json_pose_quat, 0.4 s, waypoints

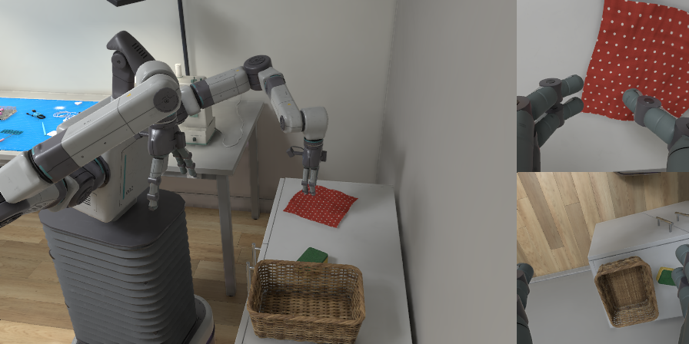R 435 -291 386, 0 0 -100, 0 100 0, 126, tips 0 -75 146, 12 74 147, -12 74 147. L 620 213 120, 0 0 -100, -4 100 0, 36, tips 0 27 146, 12 -26 147, -12 -26 147. Camera 947 -1029 926, -33 80 -51, 93 37 -3
{"right": {"position": [0.435, -0.291, 0.386], "rotation": [0.001, 0.000, -1.000, 0.000], "gripper": 0.126, "thumb": [0.000, -0.075, 0.146], "index": [0.012, 0.074, 0.147], "middle": [-0.012, 0.074, 0.147]}, "left": {"position": [0.620, 0.213, 0.120], "rotation": [0.002, 0.020, -1.000, 0.000], "gripper": 0.036, "thumb": [0.000, 0.027, 0.146], "index": [0.012, -0.026, 0.147], "middle": [-0.012, -0.026, 0.147]}}

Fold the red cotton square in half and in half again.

{"right": {"position": [0.434, -0.291, 0.388]}, "left": {"position": [0.625, 0.203, 0.018], "rotation": [-0.001, -0.077, -0.997, 0.002], "thumb": [0.000, 0.027, 0.145]}}
